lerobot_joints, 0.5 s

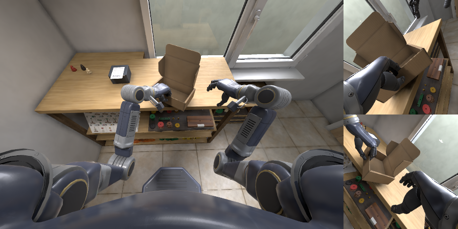R joints 13 22 7 121 36 -98 -28, 468 -209 953, 27 15 -95, 85 43 31, 72, tips 15 3 124, 21 90 126, 4 90 126, -13 91 121, -27 93 108. L joints -3 21 -10 104 24 -77 -21, 511 27 880, 19 -16 -97, -74 62 -25, 0, tips 17 -45 121, 21 -57 125, 4 -55 124, -12 -54 121, -27 -56 109. Torso joints 531. Base. Head 0 58. Camera 101 -5 1377, 53 0 -85, 0 -100 0
{"right_j1.pos": 13.5, "right_j2.pos": 21.7, "right_j3.pos": 7.3, "right_j4.pos": 121.5, "right_j5.pos": 35.6, "right_j6.pos": -98.5, "right_j7.pos": -28.1, "right_grip.pos": 75, "right_thumb_x.pos": 14.7, "right_thumb_y.pos": 3.0, "right_thumb_z.pos": 124.5, "right_index_x.pos": 21.4, "right_index_y.pos": 90.1, "right_index_z.pos": 125.5, "right_middle_x.pos": 3.6, "right_middle_y.pos": 90.1, "right_middle_z.pos": 125.6, "right_ring_x.pos": -12.7, "right_ring_y.pos": 90.7, "right_ring_z.pos": 121.5, "right_little_x.pos": -27.3, "right_little_y.pos": 92.7, "right_little_z.pos": 107.9, "left_j1.pos": -3.2, "left_j2.pos": 20.9, "left_j3.pos": -10.0, "left_j4.pos": 104.4, "left_j5.pos": 24.3, "left_j6.pos": -76.6, "left_j7.pos": -20.6, "left_grip.pos": 0, "left_thumb_x.pos": 17.2, "left_thumb_y.pos": -44.9, "left_thumb_z.pos": 121.3, "left_index_x.pos": 21.5, "left_index_y.pos": -57.3, "left_index_z.pos": 124.8, "left_middle_x.pos": 3.9, "left_middle_y.pos": -54.9, "left_middle_z.pos": 124.0, "left_ring_x.pos": -12.3, "left_ring_y.pos": -53.9, "left_ring_z.pos": 120.6, "left_little_x.pos": -26.7, "left_little_y.pos": -55.9, "left_little_z.pos": 109.2, "t1.pos": 530.5, "forward.pos": 0.0, "left.pos": 0.0, "turn_left.pos": 0.0, "pan.pos": 0.0, "tilt.pos": 58.0}

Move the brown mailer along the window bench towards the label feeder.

{"right_j1.pos": 13.6, "right_j2.pos": 21.7, "right_j3.pos": 7.4, "right_j4.pos": 121.4, "right_j5.pos": 35.7, "right_j6.pos": -98.5, "right_j7.pos": -28.2, "right_grip.pos": 75, "right_thumb_x.pos": 14.8, "right_thumb_y.pos": 2.8, "right_thumb_z.pos": 124.4, "right_index_x.pos": 21.3, "right_index_y.pos": 90.3, "right_index_z.pos": 125.5, "right_middle_x.pos": 3.7, "right_middle_y.pos": 90.3, "right_middle_z.pos": 125.6, "right_ring_x.pos": -12.7, "right_ring_y.pos": 90.9, "right_ring_z.pos": 121.5, "right_little_x.pos": -27.3, "right_little_y.pos": 92.2, "right_little_z.pos": 108.1, "left_j1.pos": -3.3, "left_j2.pos": 20.9, "left_j3.pos": -10.1, "left_j4.pos": 104.4, "left_j5.pos": 24.2, "left_j6.pos": -76.5, "left_j7.pos": -20.5, "left_grip.pos": 0, "left_thumb_x.pos": 18.1, "left_thumb_y.pos": -68.2, "left_thumb_z.pos": 108.8, "left_index_x.pos": 20.0, "left_index_y.pos": -37.3, "left_index_z.pos": 115.5, "left_middle_x.pos": 4.4, "left_middle_y.pos": -48.6, "left_middle_z.pos": 120.8, "left_ring_x.pos": -11.7, "left_ring_y.pos": -51.5, "left_ring_z.pos": 119.5, "left_little_x.pos": -26.8, "left_little_y.pos": -55.5, "left_little_z.pos": 109.2, "t1.pos": 530.5, "forward.pos": 37.0, "left.pos": 124.0, "turn_left.pos": -6.6, "pan.pos": -0.1, "tilt.pos": 57.9}
